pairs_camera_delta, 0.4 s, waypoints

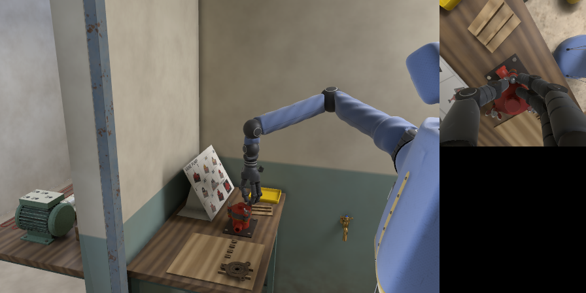R 142 259 1682, -1 95 31, 57 26 -78, 15, tips 0 -20 176, 15 18 178, -15 17 178. Base. Camera 882, 1 -95 -30

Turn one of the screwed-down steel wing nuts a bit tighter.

position x=+2 y=-1 z=+6 rotation rx=-0.6 ry=+34.4 rz=+11.1 grip=-1 thumb thumb_x=+0 thumb_y=+1 thumb_z=+1 index index_x=+0 index_y=-1 index_z=-1 middle middle_x=+0 middle_y=+1 middle_z=+0 | base forward=+0 left=+0 turn_left=+0.0
